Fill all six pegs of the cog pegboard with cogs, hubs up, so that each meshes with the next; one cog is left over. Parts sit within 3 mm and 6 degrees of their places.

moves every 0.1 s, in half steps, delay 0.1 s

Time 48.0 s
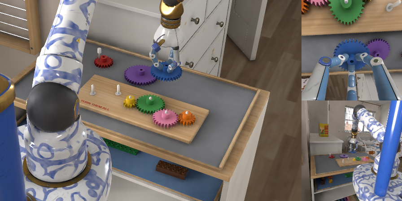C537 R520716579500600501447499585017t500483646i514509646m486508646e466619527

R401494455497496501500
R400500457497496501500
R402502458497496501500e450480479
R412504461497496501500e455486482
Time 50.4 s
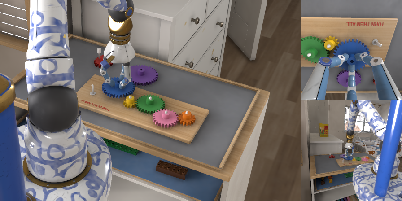C537 R486723564499600500442500582017t500483646i515508646m486508646e446605515

R499510497
R499510497
R499510497
R499510497
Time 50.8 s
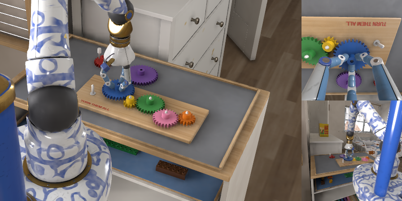C537 R486725564499600500442500582017t500483646i515508646m486508646e446606516

R499510497
R499510497m519492490
R499508497
hold
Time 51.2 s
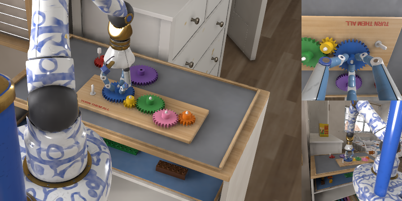C537 R486727564499600500442500582017t500483646i515508646m487508646e447607518

hold
Rt500509496i488492493m512495494
R498500499t500502499i498499499m502499499
Rt500499500i501500500m499500500
Rt500499500i501501500m499501500
Rt500498500i501501500m498501500
Rt500498500i502501500m498501500
Rt500495500i505503500m495503500
R499500497t500496500i503502500m496502500
R499490497t500490500i507504500m493504500
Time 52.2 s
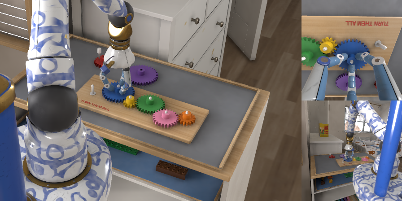C537 R486727564499600500442500582024t500479646i518510646m483510646e447607518

R499474497i505503500
R498450504500498500500t500496500
R496434511498494499500t500501500e490494493
R484452542498492499500e487516516
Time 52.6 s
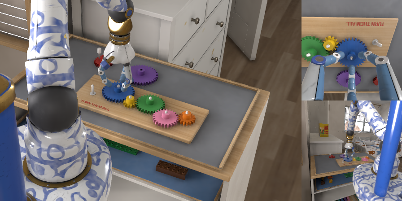C537 R486721565499600500442499581040t500470646i524514646m477513646e446604514

R472480576500490500500e489542546
R468498592500490500500
R467502594500490500500
R467504594503490499500
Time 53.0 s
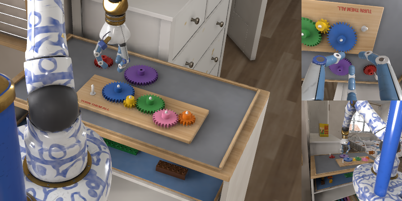C537 R481715579500600499436501577039t500472646i524514646m476514646e443608518

R468504596503490499500
R467506594502490501500
R470510588502490501500
R474516568502492501500
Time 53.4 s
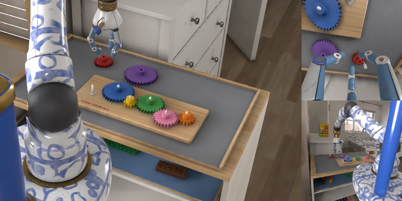C537 R475715601500600499431501572039t500472646i524514646m476514646e443621529

R482520545504494500500
R490518522504496500500
R497512505
R501508498
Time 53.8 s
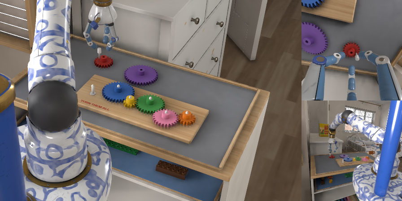C537 R471718612500600499427501569039t500472646i524514646m476514646e445632536

R500506496
hold
hold
hold
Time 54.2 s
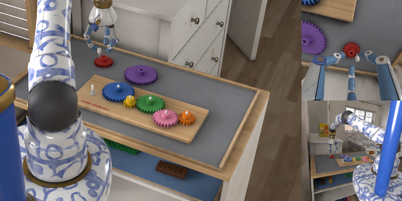C537 R471720613500600500427500568039t500472646i524514646m476514646e445632536

R499502497
R501506498500498500500
R501510498500494500500
R500510496500492500500
R498512495500492500500
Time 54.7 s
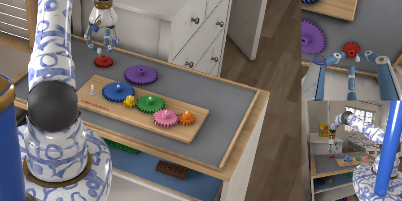C537 R471721613500600500426500567039t500472646i524514646m476514646e446633536

R498512495500490500500
R499512497502490501500
R500510496502492501500
R500510496500492500500
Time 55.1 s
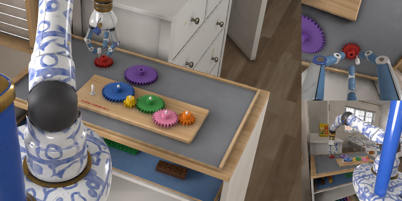C537 R471723613500600500421500561039t500472646i524514646m476514646e446634537

R500512496501490498500
R499512497501490498500e504532514
R497510496500492500500
R498510495500492500500
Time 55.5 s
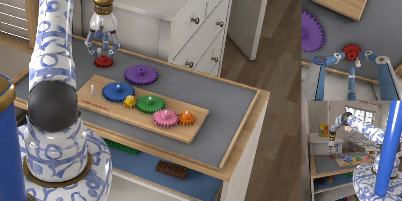C537 R471726613500600500417500556039t500472646i524514646m476514646e446635537

R500510496500490500500
R500512496500490500500
R499512497502492501500
R498510495502492501500t500504500i496498500m503498500
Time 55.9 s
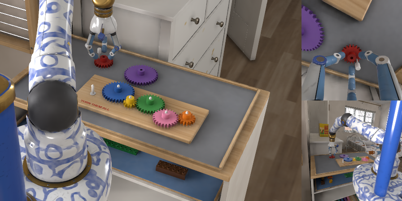C537 R471728613500600499413500550039t500472646i524514646m476514646e446636538

R498510495500494500500
R500512496500496500500i496498500
R500512496t500504500i496498500m503498500
R500508496i496498500m503498500
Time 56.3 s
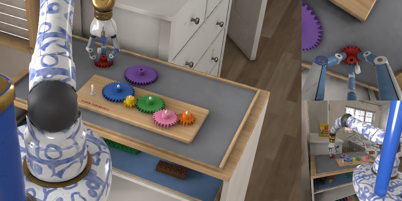C537 R471731613500600500411500546032t500476646i521512646m479512646e446637538

R499504497t500504500i496498500
Rt500504500i496498500m503498500
Ri496498500m503498500
Rt500504500i496498500m503498500
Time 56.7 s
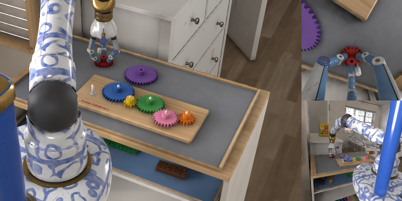C537 R471732613500600500411500545024t500480646i517510646m482510646e447638539

Rt500499500i496497500m503498500
Ri500499500m504498500
Rt500505498i494496497m506497498
R500502496t500512495i486492492m513493493
R500496496t500517492i479488487m519490488
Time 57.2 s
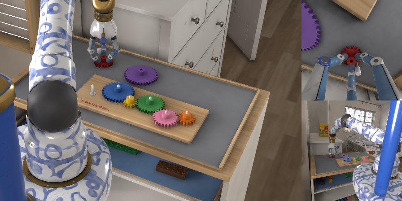C537 R471732613500600500411500545019t500482646i515509647m485508647e447638539

R498484495m519489488
R499466490501502498500
R497446480500506500500i482488488m518490489
R494438460500510500500
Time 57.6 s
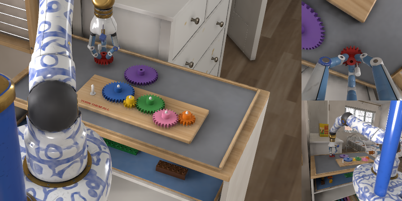C537 R471726612500600500411500547017t500483646i513509646m486508646e446635537

R492446434500514500500
R490460413498516499500e476442460
R489474403498516499500e476446457
R488488400497518501500e483452456
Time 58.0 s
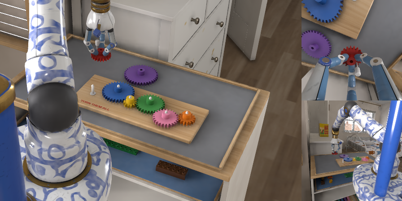C537 R469716597500600501417499556017t500483646i513509646m486508646e441619528

R490496397497518501500e488458459
R491500399498518499500
R489502403498518499500
R490504413497516501500
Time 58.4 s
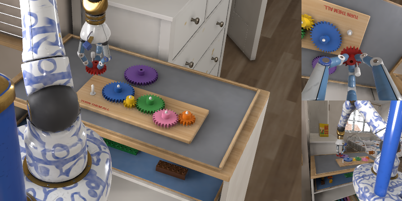C537 R467715576499600501425499566017t500483646i513509646m486508646e438606514

R492506434497512501500
R496508457498508499500
R498508478498504499500
R499506490
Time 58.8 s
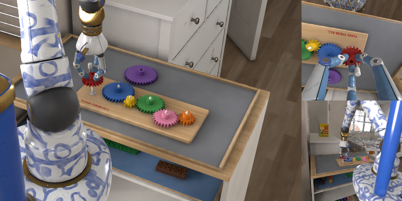C537 R466717563499600501431499572017t500483646i513509646m486508646e438599506

R499506497
hold
hold
hold
R499502497498498499500
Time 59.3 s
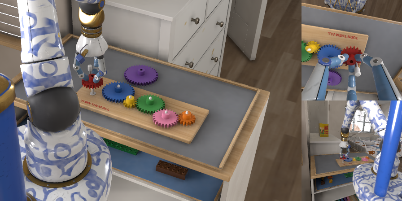C537 R466718563499600500431499572017t500483646i513509646m486508646e438600506

R498506499498494499500
R498510499498494499500
R499510497
R499510497
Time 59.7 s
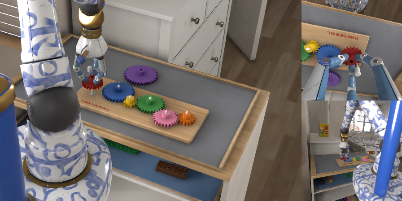C537 R466719563500600498429501570017t500483646i513509646m486508646e437601508

R499512497
R499512497
R499510497t500516492m517490489
R499508497i483487488
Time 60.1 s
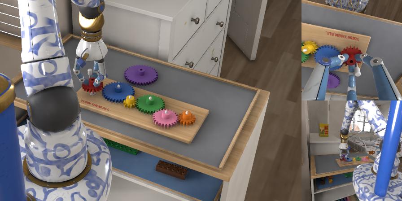C537 R466722563500600498429501570017t500483646i513509646m486508646e437602509

R499510497
R499510497
R499510497
R499510497e495520522
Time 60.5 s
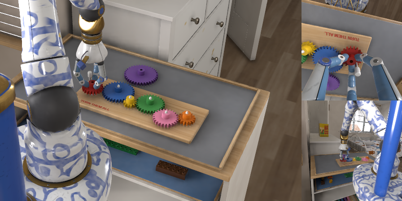C537 R466724563500600498429501570017t500483646i513508646m486508645e438603511

R499512497
R499510497
R499510497
R499510497
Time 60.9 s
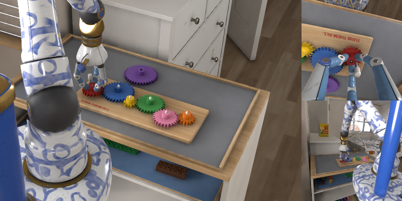C537 R466726563500600498429501570017t500483646i513508646m486508645e437604512

R499510497
R499508497
hold
hold
Rt500509496i490493495m509494495
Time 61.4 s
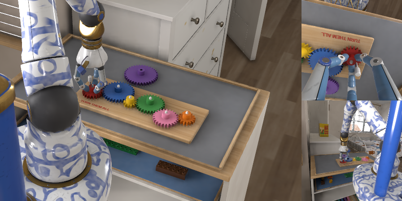C537 R466727563500600498429501570017t500483646i514509646m486508646e437605513

R499500497t500501500i499499500m501499500
Rt500499500i501500500m499500500
Rt500498500i501500500m499501500
Rt500498499i502501499m499501499
Rt500498500m498501500
Rt500499500m499501500
R499492497t500494500i506503500m494504500
R498482499t500491501i508504501m491506501
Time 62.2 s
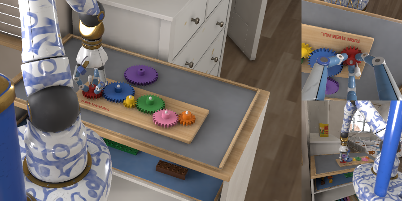C537 R466727563500600498429501570023t500479646i516510646m483510645e437605513

R498464499t500494501m493504501
R499442497t500499501i503501501m498501501
R497424494t500496500i506503500m496502500
R494414485t500490500i510505500m491505500
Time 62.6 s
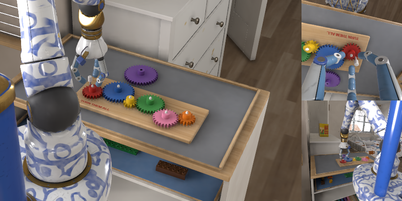C537 R466717563499600499429500570038t500473647i523513647m476514646e437601508

R489416474t500484500i514508500m486508500e500472454
R483422461t500482500i516509500m484509500
R481440460t500482500i516510500m484509500
R484458466t500482500i516510500m484510500
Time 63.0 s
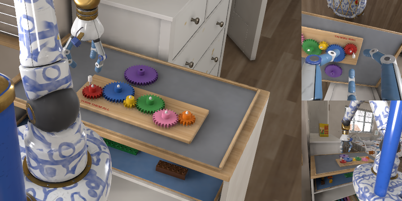C537 R463700557499600499429500570072t500455647i538522647m462522647e439592493

R488476475t500482500i516510500m483510500
R492488485t500482500i517509500m483510500
R496494491t500484500i517509500m483509500
Rt500485500i516509500m484509500
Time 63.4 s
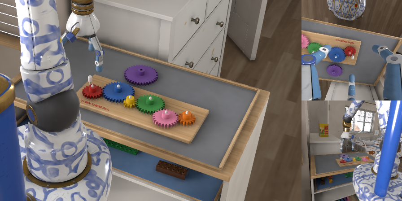C537 R461695553499600499429500570119t500432647i558533647m442534647e442589485

hold
Rt500492499
hold
Rt500498500
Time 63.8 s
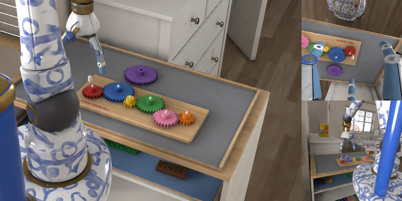C537 R461695553499600498429501570142t500418647i571541647m428541647e442589485

hold
R498500495t500501500
hold
R497498496
hold
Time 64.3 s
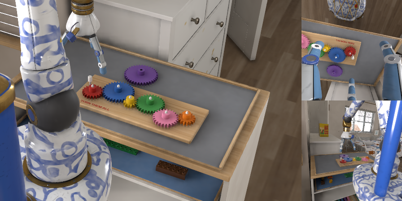C537 R461695553499600498429501570142t500418647i571541647m428541647e442589485

hold
hold
hold
hold
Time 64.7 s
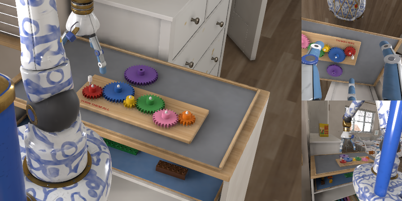C537 R461695553499600498429501570142t500418646i571541647m428541647e442589484

hold
hold
hold
hold
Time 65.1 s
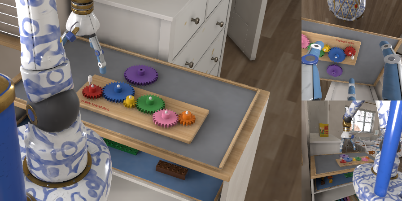C537 R461695553499600498429501570142t500418646i571541647m428541647e442589484

done
